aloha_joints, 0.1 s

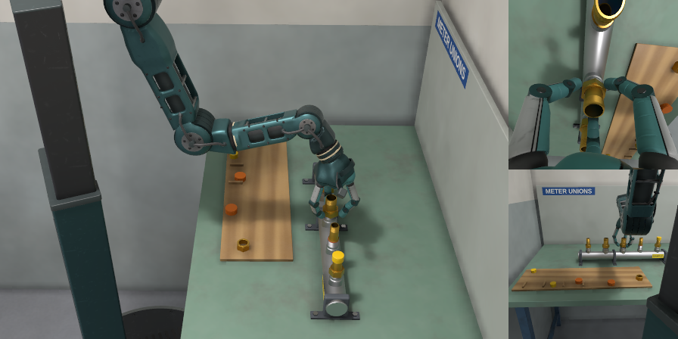R joints 26 13 94 -14 -69 -159, 460 -215 930, 0 0 -100, -69 72 0, 41, tips 0 -29 153, 24 14 153, -25 14 152. Torso joints 811. Base. Camera -158 -1288 1960, 29 75 -60, 93 -36 0
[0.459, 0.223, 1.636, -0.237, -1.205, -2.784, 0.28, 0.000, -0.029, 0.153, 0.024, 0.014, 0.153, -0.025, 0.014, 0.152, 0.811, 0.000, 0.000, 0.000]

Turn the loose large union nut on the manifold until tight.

[0.439, 0.229, 1.624, -0.320, -1.234, -2.651, 0.23, 0.000, -0.024, 0.153, 0.023, 0.014, 0.153, -0.021, 0.012, 0.152, 0.811, 0.000, 0.000, 0.000]
